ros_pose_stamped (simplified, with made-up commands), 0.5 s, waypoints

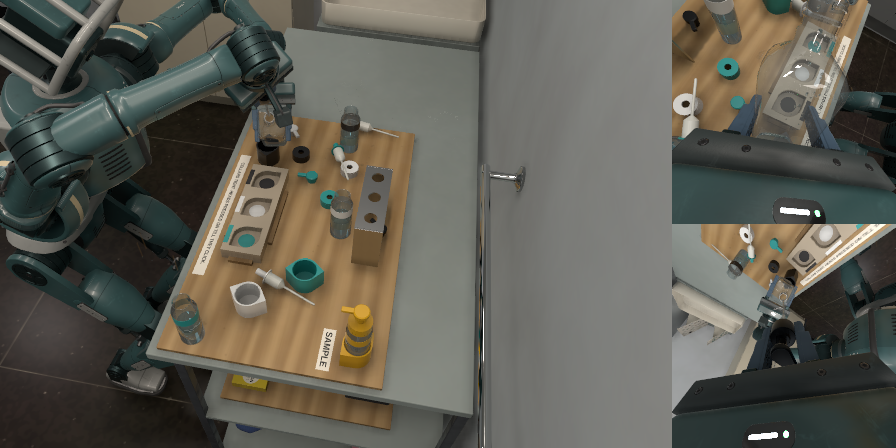R 428 3 393, -15 59 -79, -61 -69 -39, 29. L 391 166 141, 17 -65 -75, -97 -25 0, 61. Base. Camera 681 -761 1004, -9 63 -78, 98 18 3
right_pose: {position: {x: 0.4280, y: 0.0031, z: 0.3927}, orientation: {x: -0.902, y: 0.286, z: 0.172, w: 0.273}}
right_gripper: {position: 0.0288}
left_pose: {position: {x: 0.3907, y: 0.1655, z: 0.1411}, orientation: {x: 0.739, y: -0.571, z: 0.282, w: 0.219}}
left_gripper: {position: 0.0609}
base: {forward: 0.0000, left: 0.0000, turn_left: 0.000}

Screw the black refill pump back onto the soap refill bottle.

right_pose: {position: {x: 0.4245, y: 0.0201, z: 0.3701}, orientation: {x: -0.902, y: 0.286, z: 0.172, w: 0.273}}
right_gripper: {position: 0.0000}
left_pose: {position: {x: 0.3942, y: 0.1532, z: 0.1579}, orientation: {x: 0.739, y: -0.571, z: 0.282, w: 0.218}}
left_gripper: {position: 0.0513}
base: {forward: 0.0000, left: -0.0002, turn_left: 0.000}
